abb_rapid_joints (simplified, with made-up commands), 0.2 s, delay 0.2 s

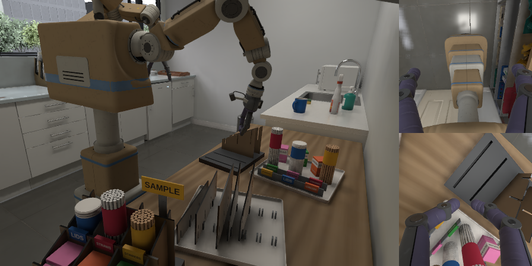R joints 3 120 -44 108 -38 31 73, 202 -547 1020, 2 24 -97, 85 51 15, 15, tips 0 -16 146, 0 15 147. L joints 129 -12 -106 78 -74 42 -89, 347 -5 1175, 0 0 -100, 0 -100 0, 126, tips 0 75 146, 0 -74 147. Torso joints 603. Base. Camera -652 -870 1309, 81 49 -32, 52 -85 3
T_ROB_R: MoveAbsJ [2.8,120.3,-44.2,108.2,-37.8,30.6,72.7], v10, fine, tool0;
T_ROB_R: g_MoveTo 14.6;
T_ROB_R: Set_thumb [0.0,-16.0,145.9];
T_ROB_R: Set_index [0.0,15.2,146.5];
T_ROB_L: MoveAbsJ [129.1,-12.4,-105.7,77.9,-73.9,42.0,-88.9], v10, fine, tool0;
T_ROB_L: g_MoveTo 126.1;
T_ROB_L: Set_thumb [0.0,74.6,146.0];
T_ROB_L: Set_index [0.0,-74.0,146.6];
Set_torso [603.5];
Set_base [0.0,0.0,0.0];

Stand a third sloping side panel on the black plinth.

T_ROB_R: MoveAbsJ [1.6,128.9,-61.3,110.0,-28.6,32.5,36.9], v400, fine, tool0;
T_ROB_R: g_MoveTo 14.9;
T_ROB_R: Set_thumb [0.0,-16.5,145.6];
T_ROB_R: Set_index [0.0,15.3,146.6];
T_ROB_L: MoveAbsJ [128.8,-12.4,-105.7,78.0,-73.8,41.7,-88.7], v10, fine, tool0;
Set_torso [605.2];
Set_base [-0.1,0.1,0.0];
